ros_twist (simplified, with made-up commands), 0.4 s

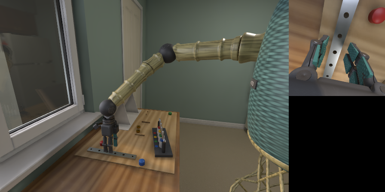R 782 -13 63, -1 0 -100, 18 -98 0, 48. Base. Camera 332 539 563, 39 -88 -28, -91 -41 1

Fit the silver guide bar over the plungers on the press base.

twist: {linear: {x: 0.002, y: -0.003, z: 0.000}, angular: {x: 0.00, y: 0.00, z: 0.00}}
gripper: {position: 0.048}
cmd_vel: {linear: {x: 0.000, y: 0.000}, angular: {z: 0.000}}
